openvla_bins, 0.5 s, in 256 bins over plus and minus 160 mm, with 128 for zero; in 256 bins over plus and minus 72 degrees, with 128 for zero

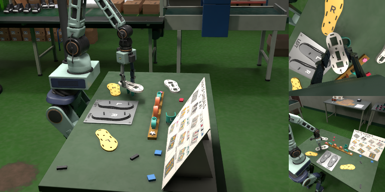R -90 -78 1783, 4 90 44, 68 -34 65, 56. Base. Camera 1616, -3 -90 -43

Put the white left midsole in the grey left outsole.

89 155 82 127 95 113 85 128 128 128
